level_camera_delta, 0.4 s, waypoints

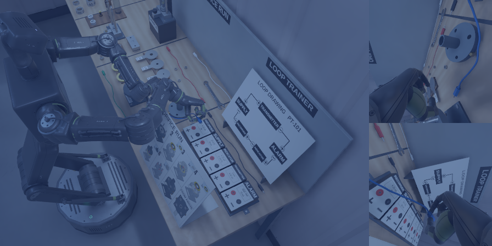R 62 1098 765, 31 72 -62, 90 -1 43, 3, tips 15 33 107, 19 56 108, 7 45 63, -10 43 56, -22 42 50. L -166 1201 1039, -28 77 57, -87 5 -49, 17, tips 17 -25 107, 17 -69 108, 6 -44 75, -10 -40 66, -21 -39 60. Base. Camera 1294, 0 82 57, 100 1 0

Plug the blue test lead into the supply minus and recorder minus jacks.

R500500500500500500497t500504496i502490493m500500500r500500500l500500500 L496594499509480505500t500500500i500500501m500500500r500500500l500500501 B500500500
